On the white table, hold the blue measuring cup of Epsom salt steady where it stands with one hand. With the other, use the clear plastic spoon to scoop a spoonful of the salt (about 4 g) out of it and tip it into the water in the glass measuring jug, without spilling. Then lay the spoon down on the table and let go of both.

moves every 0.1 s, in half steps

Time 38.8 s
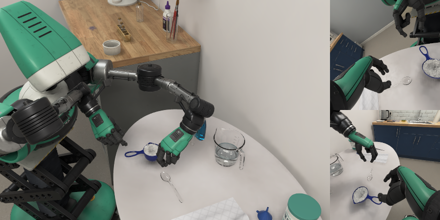C538 R466699463555582518530501405024t515519624i515574625m507544574r490540566l479539560e425629402 L507703441498600505583500556024t515473625i524434625m507433625r490460566l479461560e488669518

hold
hold
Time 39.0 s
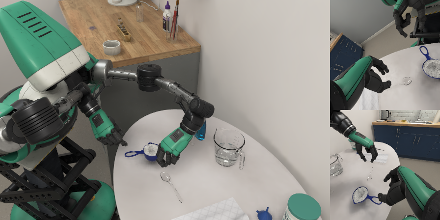C538 R466699463555582518530501404024t515519624i515574625m507544574r490540566l479539560e425629402 L507703441497600505583500556024t515473625i524434625m507433625r490460566l479461560e488669518

hold
hold
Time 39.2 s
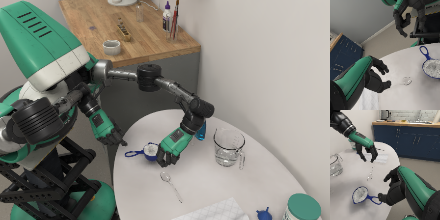C538 R466699463555582518530501404024t515519624i515574625m507544574r490540566l479539560e425629402 L507703441497600505583500556024t515473625i524434625m507433625r490460566l479461560e488669518

hold
hold
